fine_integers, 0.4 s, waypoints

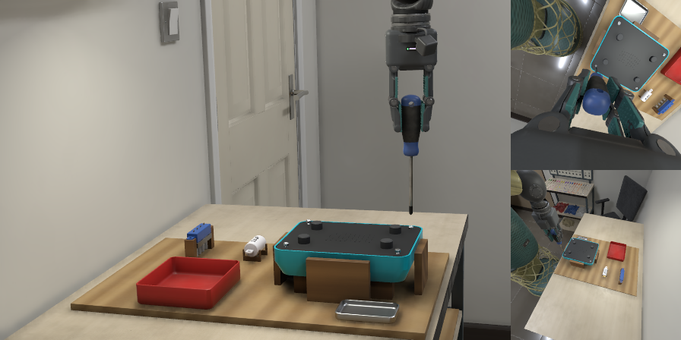R 495 -26 1129, 0 0 -100, 99 13 0, 31. Base. Camera 394 1362 1339, 25 -95 -20, -97 -25 -4
49463,-2644,112909,-20705,-23620,-47,3067,0,0,0

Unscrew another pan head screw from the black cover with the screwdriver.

49596,-2775,112421,-20720,-23648,-44,2249,-10,5,0
